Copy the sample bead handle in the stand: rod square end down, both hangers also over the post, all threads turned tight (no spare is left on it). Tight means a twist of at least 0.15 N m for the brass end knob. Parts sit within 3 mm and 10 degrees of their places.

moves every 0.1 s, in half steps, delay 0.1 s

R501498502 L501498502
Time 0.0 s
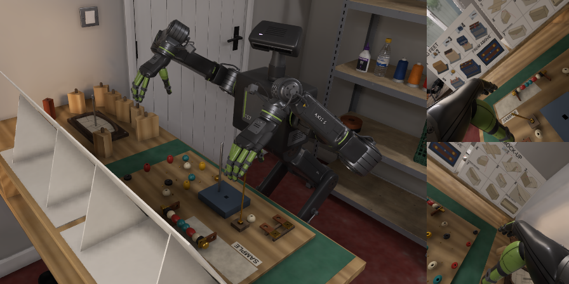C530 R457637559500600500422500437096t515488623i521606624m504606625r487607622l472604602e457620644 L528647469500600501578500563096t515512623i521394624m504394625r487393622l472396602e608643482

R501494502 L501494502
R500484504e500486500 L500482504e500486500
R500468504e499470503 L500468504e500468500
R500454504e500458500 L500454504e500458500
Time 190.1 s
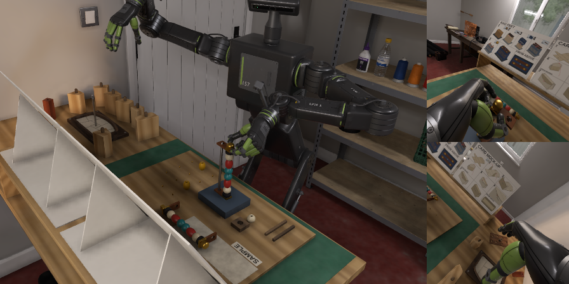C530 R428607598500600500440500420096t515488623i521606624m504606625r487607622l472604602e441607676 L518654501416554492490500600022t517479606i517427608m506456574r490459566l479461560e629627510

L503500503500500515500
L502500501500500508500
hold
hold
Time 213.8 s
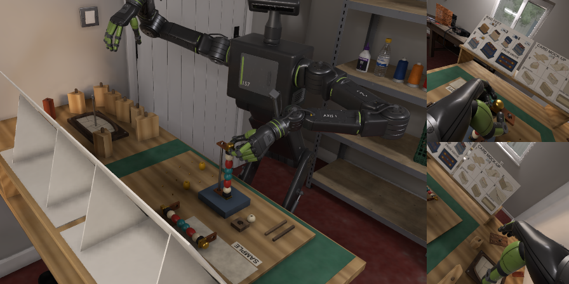C530 R428607598500600500440500420096t515488623i521606624m504606625r487607622l472604602e441607676 L518654502411543510512500599018t517476607i517430608m506456574r490460566l479461559e640632515

L501498504500474500500e462510484
L501500502500480500500
L501498502501486502500
hold
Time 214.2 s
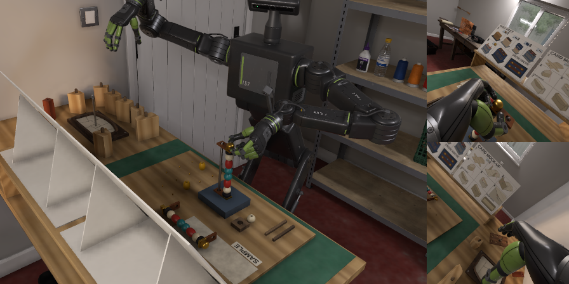C530 R428606598500600500440500420096t515488623i521606624m504606625r487607622l472604602e441607676 L518654502410544493493500600018t517477607i517430608m506456574r490460566l479461559e633635512

L502498501500498500500
hold
hold
Lt500495500i501505500
L501498502
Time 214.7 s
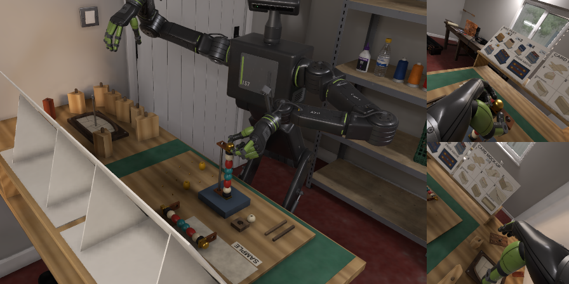C530 R428607598500600500440500420096t515488623i521606624m504606625r487607622l472604602e441607677 L518654502410543491489500599018t517477607i517430608m506456574r490460566l479461559e631635512

Li501505500
L501498502i500499500
Lt500498500
Lt500498500
Lt500497500
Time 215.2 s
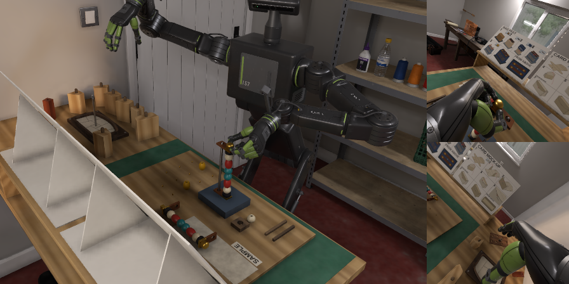C530 R428607598500600500440500420096t515488623i521606624m504606625r487607622l472604602e441607677 L518654502410543491490500599011t518471607i518434608m506456574r490460566l479461559e631635512

Lt500496500
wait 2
Lt500499498i500505498
Lt501491494i502513494m500500497r500499498l500499498
Lt502484490i504519490r500500497l501500497
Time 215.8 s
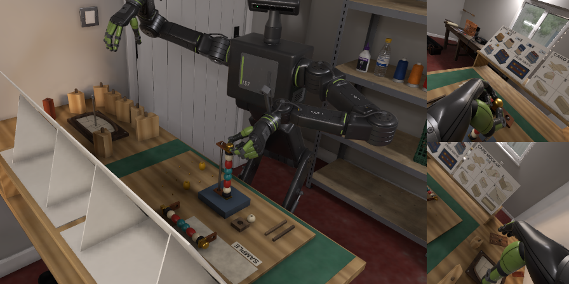C530 R428607598500600500440500420096t515488623i521606624m504606625r487607622l472604602e441607677 L518654502410543491490500599007t518467607i517433608m506456574r490460566l479461559e631635512

Lt502486492i503514493m500500497r500500497l501499497
Lt500490495i500510495m500500497r500500497l501499497
Lt500487493i498512493m500500497r500500497
Lt501491496i499509496m500500497r500500497l500500498
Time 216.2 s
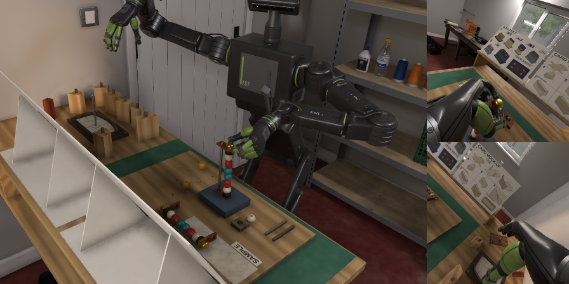C530 R428607598500600500440500420096t515488623i521606624m504606625r487607622l472604602e441607677 L518654502410543491489500599007t518468606i520435607m506456570r490460562l479460556e631635512

L501498502t501491495m500500497r500500497l500500498
Lm500500497l500500498
L502498501500504500500t502488494i502511494m500500497r500499498l500499498
L502498501500510500500t502485493i502513493m500500497
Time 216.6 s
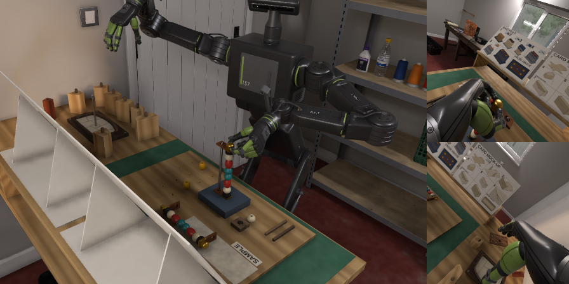C530 R428607598500600500440500420096t515488623i521606624m504606625r487607622l472604602e441607677 L518654502410543491490500599007t517468606i518435607m506456566r490460559l479460553e631635512

L502500499500518500500t502486493m500499498r500499498l500499499
L502500499500524500500t501490495i501509496m500499498l500499499
L504500501500528500500t502488493i502511495m500499499r499499499
L504500501499532498500t501485492i502513494
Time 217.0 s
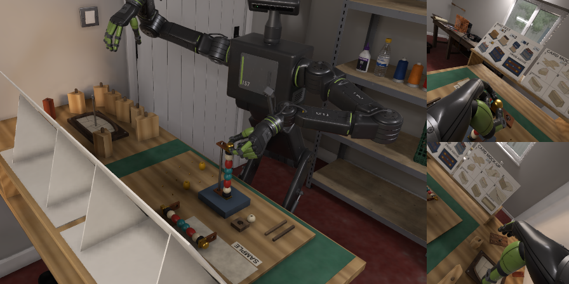C530 R428607598500600500440500420096t515488623i521606624m504606625r487607622l472604602e441607677 L518654502410543501502500600008t518469606i518436607m506455563r491459557l478459551e636634514

L502500499499534498500t502483491i503515493r499498499
L502500499500534500500t501480489i503516492
L502500501502534499500t502478487i504518490
L503500503501534498500t502478486i504519489
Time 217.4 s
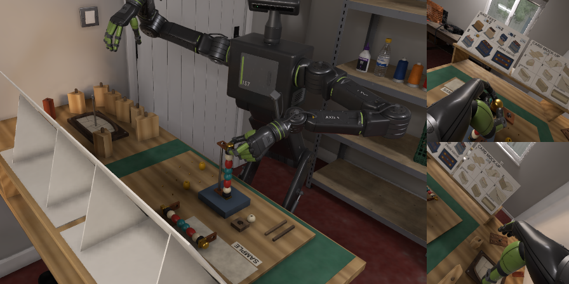C530 R428607598500600500440500420096t515488623i521606624m504606625r487607622l472604602e441607677 L518654502413544523525501597008t519468607i518436606m506455563r490457556l478458551e642631517

L503500503500532500500e501466498
L503500503500528500500
L504500505502520499500
L503500503500514500500
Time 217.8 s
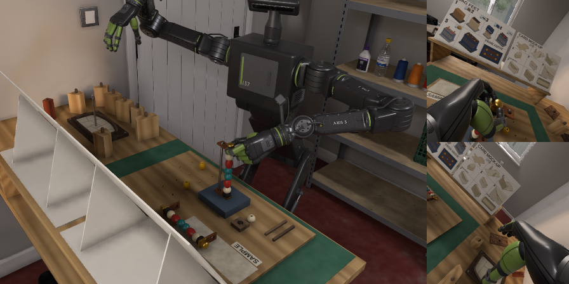C530 R428607598500600500440500420096t515488623i521606624m504606625r487607622l472604602e441607677 L518654503420543542546501589008t519468607i518436606m506455563r490457556l478458551e643624517

hold
hold
hold
L502498506
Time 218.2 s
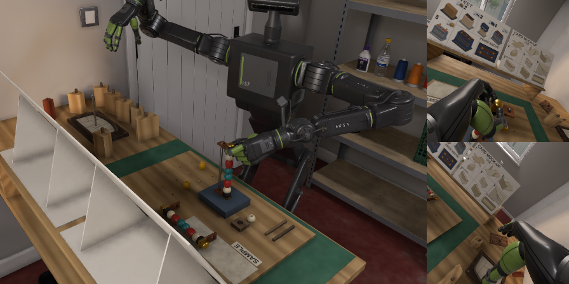C530 R428607598500600500440500420096t515488623i521606624m504606625r487607622l472604602e441607677 L519654503422543546551501586008t520468607i518436606m506455563r490457556l478458551e642620516

Lt500482490i503515493
Lt500494497i501506498
Lt500501500i500499500
Lt500504500i499497500
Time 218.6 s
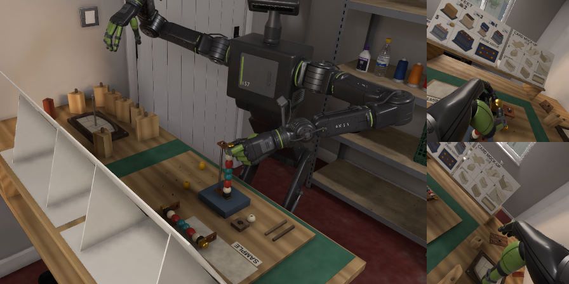C530 R428607598500600500440500420096t515488623i521606624m504606625r487607622l472604602e441607677 L519654503422543546551501586008t520468607i518435607m506455563r490457556l478458551e642620516

Lt500506502i499496500
Lt500504500
L501500502i500498500
hold
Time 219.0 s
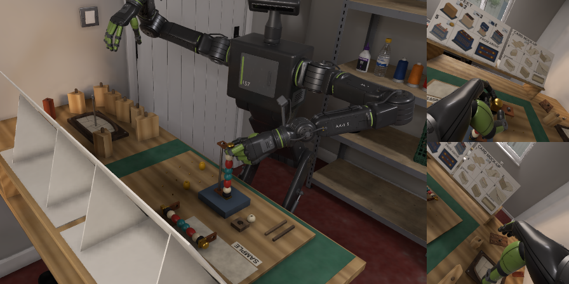C530 R429606598500600500440500420096t515488623i521606624m504606625r487607622l472604602e441607677 L519654503423543546552501586015t519473608i517431607m506455563r490457556l478458551e642620516

hold
L501500504502496499500
L501500504500490500500
L502500501500482500500
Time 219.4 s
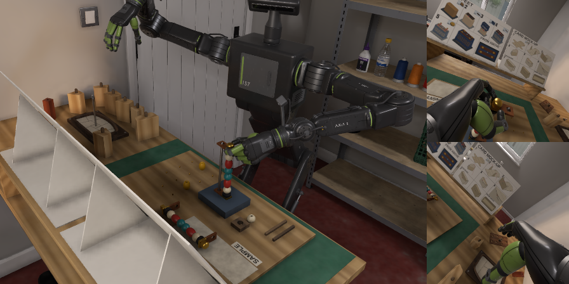C530 R428607598500600500440500420096t515488623i521606624m504606625r487607622l472604602e441607676 L519654503422543545550500587015t520473607i517431606m506455563r490457556l478458551e642621516

L504498501500476500500
L504498499500470500500
L502498499500466500500
L501498502501466502500i499500500
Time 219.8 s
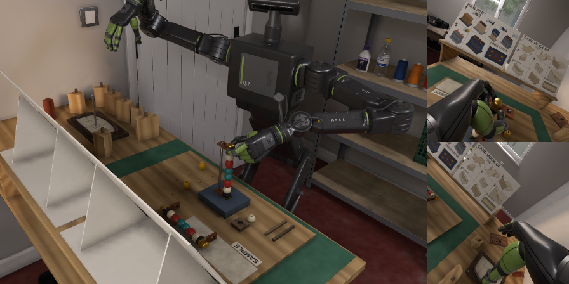C530 R429607598500600500440500420096t515488623i521606624m504606625r487607622l472604602e441607676 L519654503415544530533500594015t520473607i517431606m506455563r490457556l478458551e643628517

L501498504501466502500
L501498504501468502500
L503498503501468502500e468508484
L501498504500470500500
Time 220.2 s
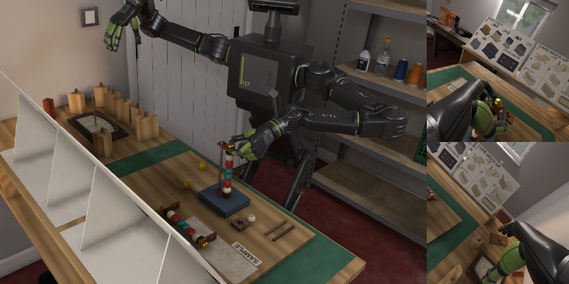C530 R428607598500600500440500420096t515488623i521606624m504606625r487607622l472604602e441607676 L518654502410543508509500600016t520474607i517431606m506455563r490457556l478458551e640633516

L501496504500472500500
L502496501500480500500t499502500m500501502r500501502l500501501
L502498501500486500500t498502500i500500501m500501506r500502504l500502504
Lr500501503l501503504
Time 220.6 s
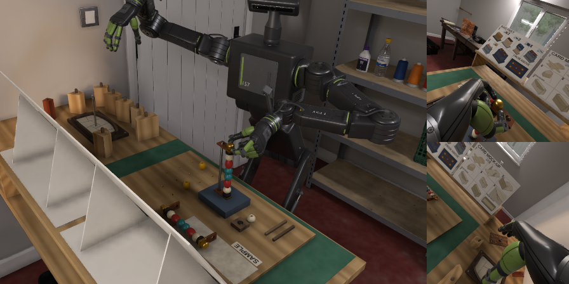C530 R428607598500600500440500420096t515488623i521606624m504606625r487607622l472604602e441607676 L518654502410544492492500600016t519474607i517431607m506456564r490458557l478459552e633634512

Lm500500506r500501506l501501505
Lt499501499m500500506
Lr500500504l500500503
Lt500495499i500505500m500500503r500500503l500500503
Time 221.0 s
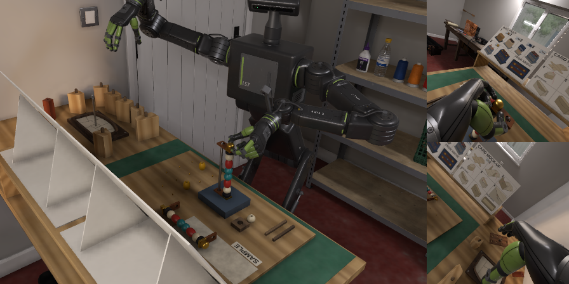C530 R428607598500600500440500420096t515488623i521606624m504606625r487607622l472604602e441607676 L518654502411544491490500599017t517476607i517431607m506456572r490459563l479460557e631635512

L501498502t500495500
Li500505500
L500498500t500498500i500502500
Li500499500
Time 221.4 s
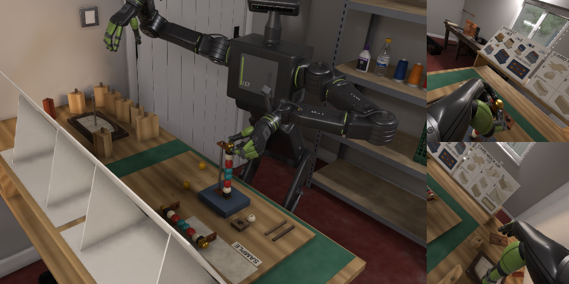C530 R428607598500600500440500420096t515488623i521606624m504606625r487607622l472604602e441607676 L518654502411544491490500599010t517471606i518435608m506456574r490459566l478461560e631635512

Lt500498500
Lt500497500
Lt500496500
hold
Lt501498498i501505498
Lt501489494i502514494m500500497r500500498l501500498
